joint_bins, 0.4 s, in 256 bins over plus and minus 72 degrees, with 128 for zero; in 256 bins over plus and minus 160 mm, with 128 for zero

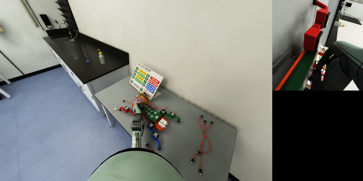R joints 1 -9 119 -9 -38 -67, 617 -69 101, 64 -67 -39, 72 69 1, 1, tips 22 41 129, 25 69 130, 8 54 78, -13 51 68. Torso joints 623. Base. Head 0 44. Camera 112 0 807, 72 0 -69, 0 -100 0

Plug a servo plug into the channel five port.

128 128 127 128 129 128 0 129 130 127 128 128 128 128 128 128 128 128 129 128 128 128 128 128 128
